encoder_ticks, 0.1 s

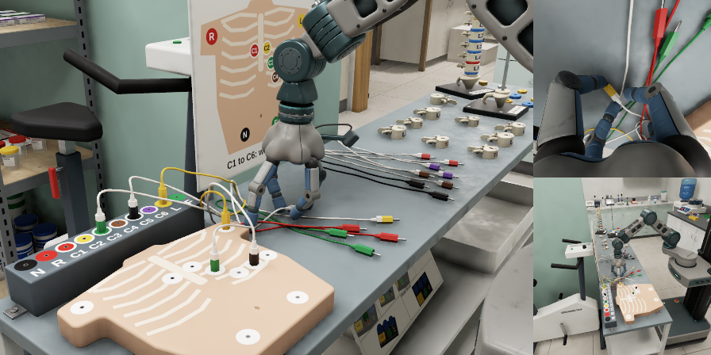R joints 62 -67 42 91 -6 46 -71, 577 -78 22, 1 8 -100, 15 99 8, 116, tips 0 -48 157, 18 0 157, 0 87 158, -18 0 158. Torso joints 549. Base. Camera 35 651 459, 58 -72 -39, -78 -63 0
2748,1290,2528,3079,1976,2570,1235,116,0,-48,157,18,0,157,0,87,158,-18,0,158,549,0,0,2048

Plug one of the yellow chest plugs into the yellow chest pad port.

2743,1296,2530,3075,1977,2570,1261,116,0,-48,159,18,0,158,0,87,158,-18,0,157,549,0,0,2048
